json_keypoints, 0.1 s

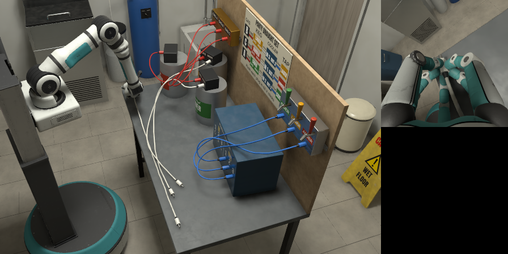R 557 245 38, 20 77 -61, -15 -59 -80, 14, tips 0 -16 142, 13 -4 141, 9 11 141, -9 11 142, -14 -5 142. Base. Camera -143 -1522 1452, 39 62 -68, 85 -53 0
{"arm": {"points": [533.0, 152.3, 110.7, 559.4, 254.6, 51.4, 554.3, 234.9, 24.6], "thumb": [0.0, -16.2, 142.2], "index": [13.1, -4.5, 141.2], "middle": [9.0, 11.0, 141.5], "ring": [-9.1, 10.9, 141.6], "little": [-13.6, -4.9, 141.8]}, "base": [0.0, 0.0, 0.000]}

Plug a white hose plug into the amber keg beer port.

{"arm": {"points": [533.1, 152.3, 111.1, 558.4, 250.6, 46.3, 555.4, 238.8, 30.4], "thumb": [0.0, -5.2, 136.2], "index": [-3.8, 1.5, 129.2], "middle": [-2.0, -3.0, 130.5], "ring": [1.9, -3.1, 130.6], "little": [4.4, 1.1, 129.8]}}
